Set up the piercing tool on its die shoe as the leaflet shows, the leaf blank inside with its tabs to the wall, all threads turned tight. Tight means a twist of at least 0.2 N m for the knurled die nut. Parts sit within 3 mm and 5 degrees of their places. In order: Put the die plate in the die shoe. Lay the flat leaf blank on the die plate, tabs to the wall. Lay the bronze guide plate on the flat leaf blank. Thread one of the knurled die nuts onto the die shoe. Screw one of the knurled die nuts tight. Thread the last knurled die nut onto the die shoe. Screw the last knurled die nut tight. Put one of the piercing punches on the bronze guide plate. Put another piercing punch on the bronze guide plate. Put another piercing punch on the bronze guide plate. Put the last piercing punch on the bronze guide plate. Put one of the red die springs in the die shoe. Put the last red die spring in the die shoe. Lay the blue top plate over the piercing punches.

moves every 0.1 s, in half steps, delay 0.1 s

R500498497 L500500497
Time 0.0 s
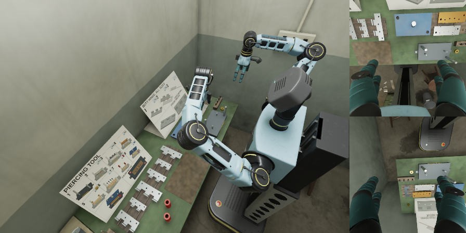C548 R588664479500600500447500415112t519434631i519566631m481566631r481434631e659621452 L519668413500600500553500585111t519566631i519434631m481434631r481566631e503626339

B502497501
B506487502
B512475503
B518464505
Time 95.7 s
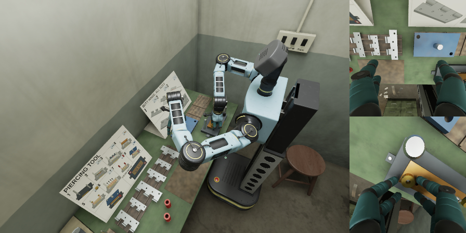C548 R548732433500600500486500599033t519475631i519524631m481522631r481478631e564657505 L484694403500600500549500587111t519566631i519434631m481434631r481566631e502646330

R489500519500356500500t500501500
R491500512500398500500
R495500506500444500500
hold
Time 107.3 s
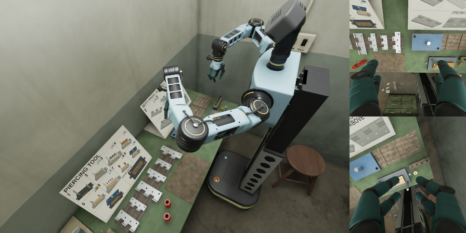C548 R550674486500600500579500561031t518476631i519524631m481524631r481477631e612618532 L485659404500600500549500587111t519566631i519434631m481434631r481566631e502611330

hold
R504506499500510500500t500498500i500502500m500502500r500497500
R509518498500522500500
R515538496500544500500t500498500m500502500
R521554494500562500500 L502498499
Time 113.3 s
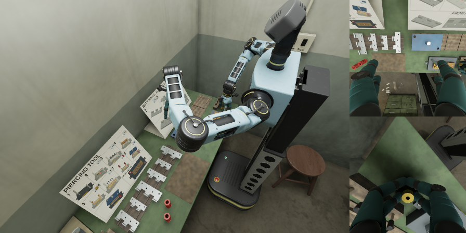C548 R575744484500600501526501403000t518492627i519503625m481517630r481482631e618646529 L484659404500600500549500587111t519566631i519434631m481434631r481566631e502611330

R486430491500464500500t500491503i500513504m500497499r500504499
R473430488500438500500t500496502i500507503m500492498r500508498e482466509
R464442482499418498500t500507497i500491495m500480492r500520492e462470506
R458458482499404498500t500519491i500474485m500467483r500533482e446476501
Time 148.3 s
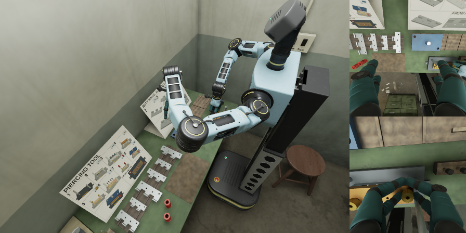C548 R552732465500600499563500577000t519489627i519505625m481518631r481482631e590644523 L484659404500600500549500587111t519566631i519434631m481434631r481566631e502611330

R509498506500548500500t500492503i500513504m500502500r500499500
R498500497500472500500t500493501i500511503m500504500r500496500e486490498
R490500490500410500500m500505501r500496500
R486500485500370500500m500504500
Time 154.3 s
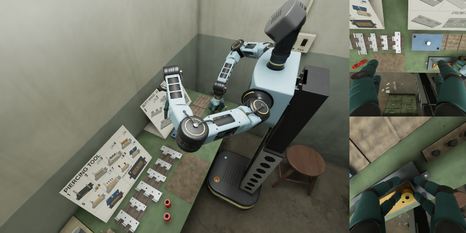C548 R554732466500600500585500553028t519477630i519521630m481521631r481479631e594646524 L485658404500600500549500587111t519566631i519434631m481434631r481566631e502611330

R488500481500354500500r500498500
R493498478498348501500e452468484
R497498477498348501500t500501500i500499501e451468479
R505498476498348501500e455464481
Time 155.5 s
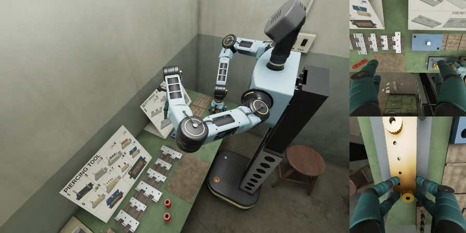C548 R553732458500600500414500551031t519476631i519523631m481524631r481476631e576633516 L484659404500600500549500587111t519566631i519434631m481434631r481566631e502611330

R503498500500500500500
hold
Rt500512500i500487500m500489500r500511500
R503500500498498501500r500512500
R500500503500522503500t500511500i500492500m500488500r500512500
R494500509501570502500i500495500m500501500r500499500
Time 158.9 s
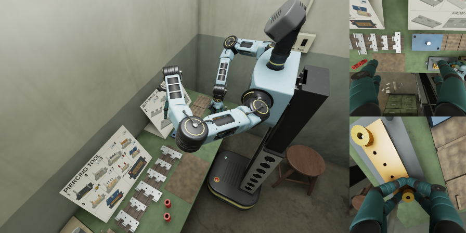C548 R552732460500600500450500587000t519492627i519503625m481518631r481483631e580637519 L484659404500600500549500587111t519566631i519434631m481434631r481566631e502610330

R504498525500654500500t500507496i500488492m500469482r500532481e543526520
R508498524501654502500t500501499i500497497m500477489r500524488
R505498524501654502500t500494502i500506502m500487495r500514494
R505498524501654502500t500488504i500515505m500499500r500504498
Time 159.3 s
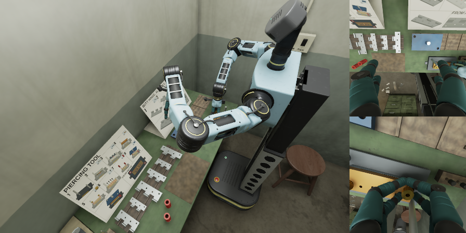C548 R553732463501600499534501594000t519492626i519503625m481515630r481484631e587642522 L485658404500600500549500587111t519566631i519434631m481434631r481566631e502611330

R507500520500628500500i500514505m500499500r500504498
R505500514500580500500t500491503i500514504m500501500r500501499
R502500503500510500500t500493502i500511503m500504500r500497500
R495500494501438502500t500495501i500509502m500504500r500496500e475484494
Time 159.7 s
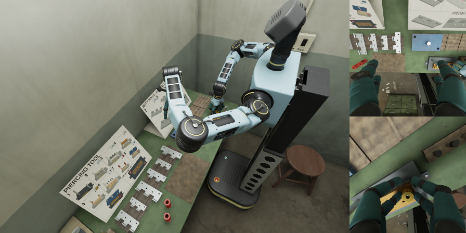C548 R554732466500600499589500546020t519480630i519516629m481519631r481481631e594647524 L484659404500600500549500587111t519566631i519434631m481434631r481566631e502611330

R490500487501386502500i500505501m500504500r500496500e456472488
R487498483501360502500t500499500r500497500
R490498480501350502500
R493498478500348500500r500499500
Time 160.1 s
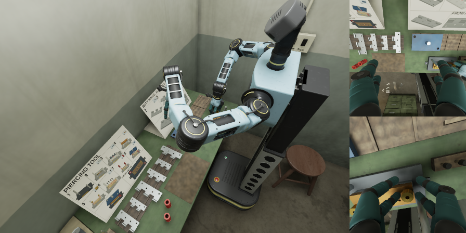C548 R552732465500600499558501582033t519475631i519524631m481523631r481477631e589643523 L484659404500600500549500587111t519566631i519434631m481434631r481566631e502611330

R500498477500348500500t500501500i500499500
R506498478500348500500r500501500e454464480
R511498479500348500500
R515500481500350500500
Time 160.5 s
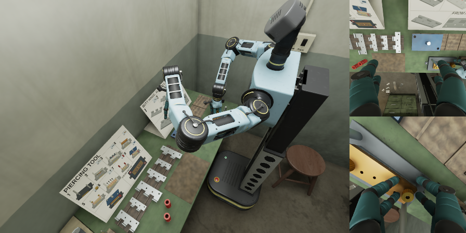C548 R552732461500600500474500597032t519476631i519524631m481524631r481476631e582639520 L484659404500600500549500587111t519566631i519434631m481434631r481566631e502611330

R515500483500376500500
R511500491500422500500
hold
hold
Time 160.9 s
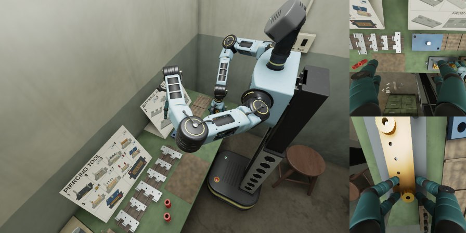C548 R553732458500600500416500555031t519476631i519523631m481524631r481477631e576634517 L484659404500600500549500587111t519566631i519434631m481434631r481566631e502610330

R503498500
hold
Rt500506500i500494500m500494500r500506500
R502500499500500500500t500512500i500488500m500488500r500512500
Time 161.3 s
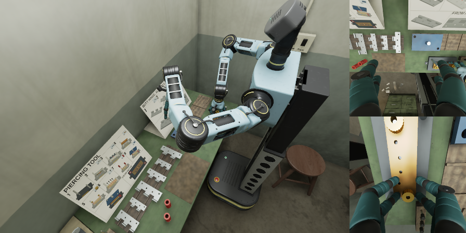C548 R554732458500600500414500551031t519476631i519523631m481524631r481477631e576633517 L484659404500600500549500587111t519566631i519434631m481434631r481566631e502610330

R500500500500506500500t500512500i500488500m500488500r500512500
R496500505500548500500t500502499i500496498m500495498r500505498
R490500510500594500500t500508495i500485492m500481491r500520490
R488500517500632500500t500516489i500473482m500466480r500534479
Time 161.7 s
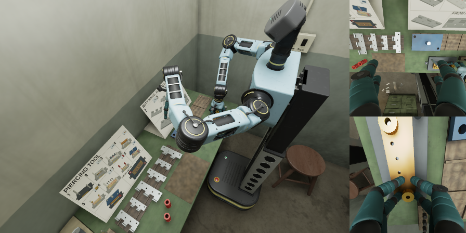C548 R553732458500600500421500562010t519486631i519513630m481519632r481482632e576634517 L484659404500600500549500587111t519566631i519434631m481434631r481566631e502610330

R491500522500648500500t500523485i500466475m500458471r500542470e537532519
R495500524500652500500t500518489i500474481m500458471r500542470e540530520
R498500524501652502500t500511493i500483488m500465478r500536477e542530518
R505500524500654500500t500505497i500491494m500472486r500528485e545528519
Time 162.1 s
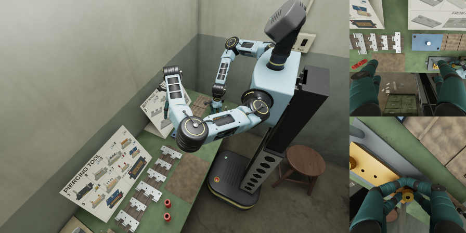C548 R551732462500600499492501600000t519493626i519503624m481518631r481483631e582639520 L484659404500600500549500587111t519566631i519434631m481434631r481566631e502611330

R510498523501654502500t500499500i500500499m500481492r500520491
R507498522501654502500t500493503i500509503m500491497r500510496
R507500522503646500500t500490504i500513505m500498499r500504498
R505500516502604499500t500490503i500514505m500499499r500502499
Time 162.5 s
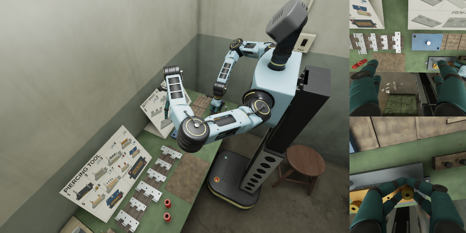C548 R553732465500600499571500570002t519489628i519507626m481518631r481482631e590644523 L485658403500600500549500587111t519566631i519434631m481434631r481566631e502611330

R506500508500548500500t500490502i500514504m500502500r500499500
R499500498501472502500t500492501i500512502m500504500r500496500
R493500490501412502500r500495500e470480493
R489500483501372502500i500504501m500503500r500496500e455474487
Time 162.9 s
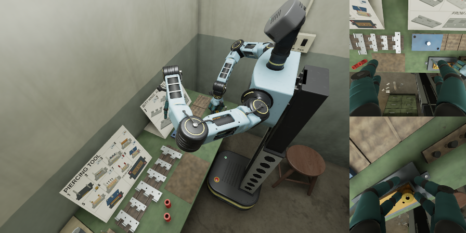C548 R553732466500600500584500554029t519477631i519522630m481521631r481479631e594646524 L484659404500600500549500587111t519566631i519434631m481434631r481566631e502611330

R489498479500354500500e451468485
R493498478500348500500r500499500e452468484
R496498478500348500500e454468482
R503494478500348500500t500501500i500499500e457464483
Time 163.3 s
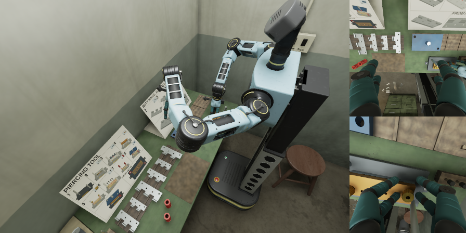C548 R551732463500600500518500598033t519475631i519525631m481524631r481476631e586642522 L484659404500600500549500587111t519566631i519434631m481434631r481566631e502610330

R507488477500348500500e458462482
R514484479500348500500e461456482
R517484482500358500500t500505500i500494500m500495500r500506500
R514488489499398498500t500511500i500488500m500489500r500512500
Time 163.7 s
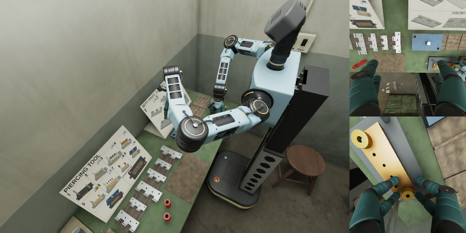C548 R552731459500600500436500577031t519476631i519524631m481524631r481476631e579636519 L484659404500600500549500587111t519566631i519434631m481434631r481566631e502611330

R508494494t500511500i500488500m500489500
Rt500503500i500496499m500497499r500504499
Rt500500499i500496497m500494497r500506497
hold
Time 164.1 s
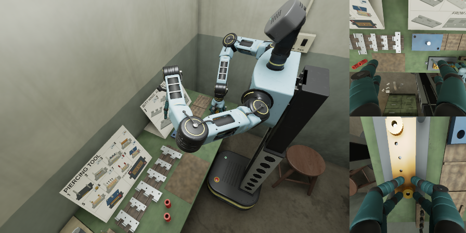C548 R554729458500600500414500551012t519486631i519514631m481518631r481482632e576632517 L484659404500600500549500587111t519566631i519434631m481434631r481566631e502611330

R500502500500502500500t500505499i500493498m500489497r500511497
R500506500500504500500t500505499
R501510502500506500500t500505499i500495499m500490498r500509498
R501518502498508501500t500503499i500496499m500491498r500509498
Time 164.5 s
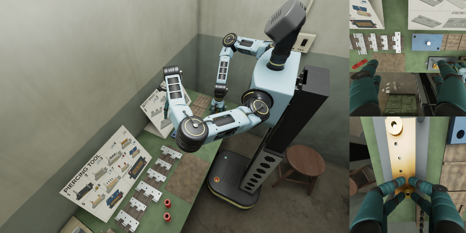C548 R553729458501600500415500552003t519489629i519508628m481513629r481488629e576632517 L484658404500600500549500587111t519566631i519434631m481434631r481566631e502611330

R501522502498512501500t500503499i500496498m500491497r500509497
R500524503498524501500t500503499i500495499m500490497r500510497
R496526505498542501500t500503499i500495498m500488496r500511496
R494526509498564501500t500503499i500494498m500487496r500512496
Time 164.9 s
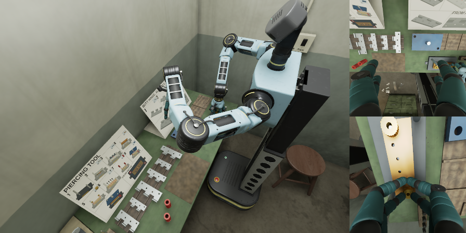C548 R553729458500600501419500559000t519491629i519505627m481513629r481488629e576632517 L485658403500600500549500587111t519566631i519434631m481434631r481566631e502611330

R493526513498582501500t500498501i500503501m500495500r500504500
R495526516497594502500t500496501i500505502m500497500r500502501
R497526520497598502500m500498501
R503526520497596502500t500508496i500488494m500482493r500517493
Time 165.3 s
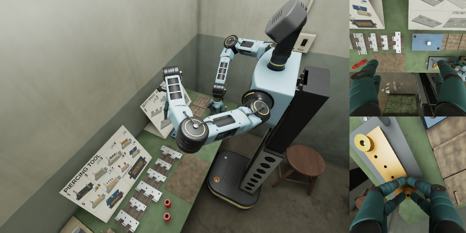C548 R551729459501600501451500587002t519489629i519507629m481513629r481488629e579635518 L484659403500600500549500587111t519566631i519434631m481434631r481566631e502611330

R506526521497586502500t500511496i500485493m500480493r500518493
R509526516498562504500t500510496i500486492m500479492r500519492
Rt500505498i500492496m500483494r500516494
Rt500498500i500501500m500492499r500507499
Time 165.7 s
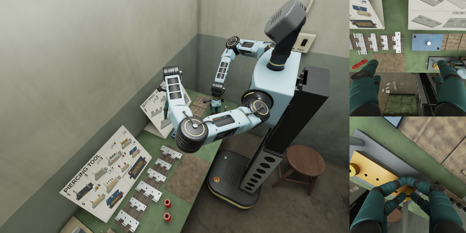C548 R550729461501600500492500600000t519492628i519504627m481513628r481488628e583639521 L484659403500600500549500587111t519566631i519434631m481434631r481566631e502611330

Rt500494502i500507502m500497501r500501501
Ri500507502
Rt500502499i500498499m500490498r500509498
R511522504t500506498i500493497m500487497r500512497
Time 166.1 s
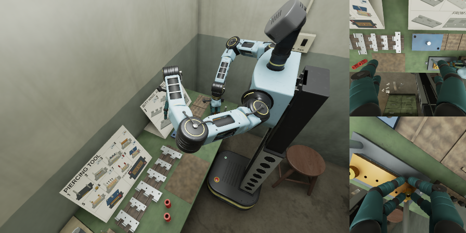C548 R550729462500600500495500600005t519487630i519509629m481513628r481488628e584639521 L484659403500600500549500587111t519566631i519434631m481434631r481566631e502611330

R511510504t500503499i500497499m500492499r500507499e500498500
R511494504t500496502i500506503m500499502r500500502e504490505
R513472507498502501500t500493503i500510504m500503503r500496503
R519458521500496500500t500491502i500513503m500507502r500492502
